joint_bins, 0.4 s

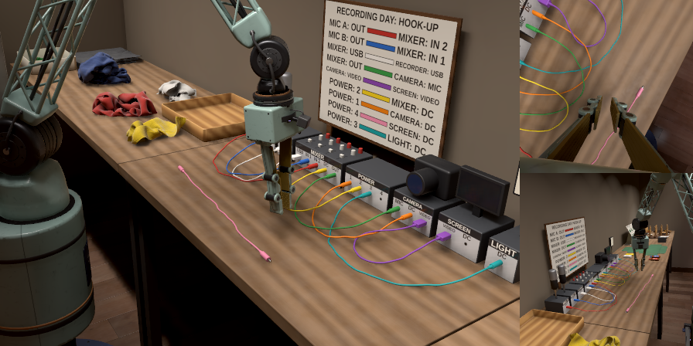R joints 27 22 123 -4 29 36, 579 -296 93, 7 -8 -99, -86 -51 -2, 23. Torso joints 21. Base. Camera 106 -1404 686, 33 86 -40, 94 -35 1

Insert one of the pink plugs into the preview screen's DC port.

149 127 131 122 129 166 33 128 128 128 128
